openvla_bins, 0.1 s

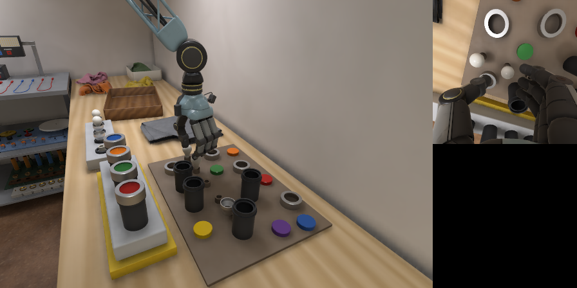R -73 6 783, -2 89 46, 74 32 -59, 56, tips 0 -41 176, 30 38 178, 0 38 178, -30 38 178. Camera 1279, 2 -89 -46

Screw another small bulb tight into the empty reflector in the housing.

129 130 129 128 127 127 93 128 128 128 128 128 128 128 128 128 128 128 128
